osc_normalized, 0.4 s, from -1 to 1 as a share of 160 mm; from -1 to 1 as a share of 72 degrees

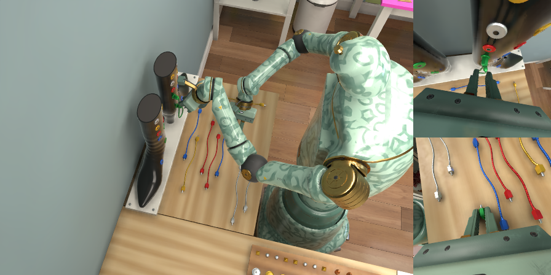R 392 -91 16, 6 57 -82, 99 -10 0, 14. L 596 -64 219, 54 -20 -82, -36 -93 0, 16. Base. Camera 348 730 1459, 9 -47 -88, -97 -22 2

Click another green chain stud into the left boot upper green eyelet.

[0.000, 0.000, 0.000, 0.000, 0.000, 0.000, 1.00, 0.028, -0.010, 0.001, 0.003, 0.001, 0.000, 0.87, 0.000, 0.000, 0.000]
